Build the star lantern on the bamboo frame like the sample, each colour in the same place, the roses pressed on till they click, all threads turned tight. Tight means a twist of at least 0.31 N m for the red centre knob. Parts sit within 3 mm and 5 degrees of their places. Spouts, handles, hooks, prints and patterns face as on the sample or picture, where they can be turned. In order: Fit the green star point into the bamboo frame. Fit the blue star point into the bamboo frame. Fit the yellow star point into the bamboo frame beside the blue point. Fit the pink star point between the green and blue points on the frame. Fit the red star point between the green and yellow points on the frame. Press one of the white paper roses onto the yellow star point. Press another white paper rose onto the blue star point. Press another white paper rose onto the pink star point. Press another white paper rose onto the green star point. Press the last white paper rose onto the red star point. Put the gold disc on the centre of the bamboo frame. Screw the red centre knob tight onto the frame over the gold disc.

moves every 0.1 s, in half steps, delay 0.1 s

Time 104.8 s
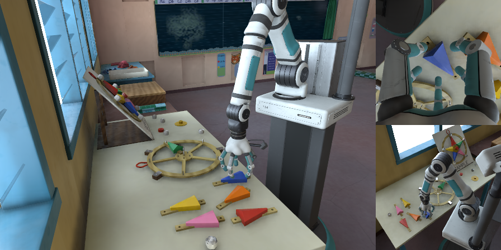C521 R544640472504600501405504470075t500456647i544486647m527537647r473537647l457486647e570483496

R504524504t500506500i495502500m497495500r503495500l505501500
R502516504500500500500t500504500i495502500m497496500r503496500l504501500
Rt500501499i499500499m498498499r502499499l502501499
R500502502m498499499r502499499
Rt500501500i498500500m498499500r502498500l501501500
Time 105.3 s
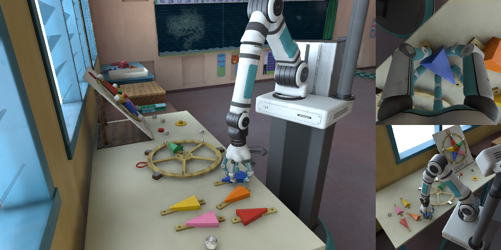C521 R545645472504600502405505470058t500464647i536489647m523530647r477530647l465489647e568486493

R500500502m498499500
Rm497498500r503498500
Rl501500500
Ri499501500
Rm497499499r504499499
Ri498501500m496499499
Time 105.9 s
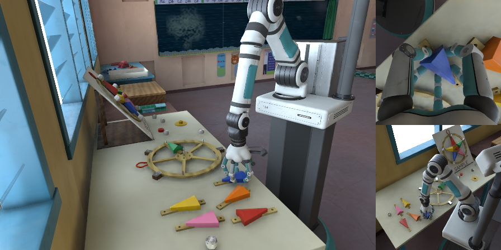C521 R545645472504600502405505470056t500465647i534489647m522529647r478529647l466489647e568486493

hold
Rr504499499
Rm496499499r505499499
Rm495499499
R500494502
R500488502r505499499
R502484502i498500499
R502482502m495498499r506499499
R500482502
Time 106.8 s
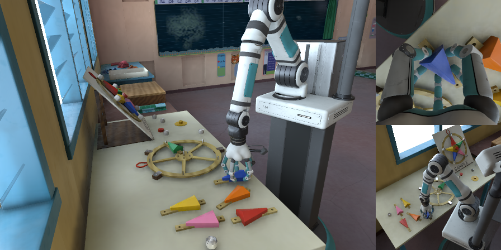C521 R545643472504600502405505470056t500465647i534489647m522529647r478529647l466489647e569485494

R500484502m494498499
Rt500501499r504498499l501500499
R500496502l502500499
Ri499500500
Ri500500501m496498499
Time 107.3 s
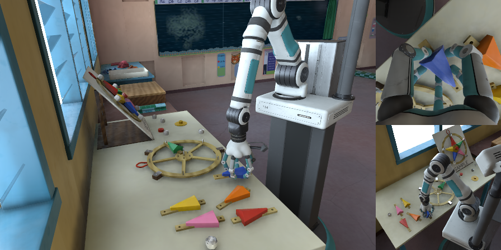C521 R545640472504600502405505470055t500464646i533489646m520529647r480529647l466489646e571483496

Ri500500501
Ri499500500r503498499
Ri499500499r501499499
Rt500502500m499499499
Rm500499499r500499499
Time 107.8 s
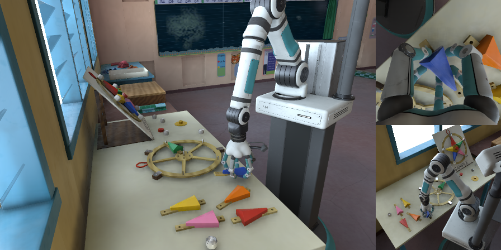C521 R545640472504600502405505470052t500464646i534489647m518528646r482528646l466489646e571483496

Rr499500500l501500500
R500502502m501500500
R500508502m501500500r499500500
R502514502m502500501r498500501
R502516502r498501501
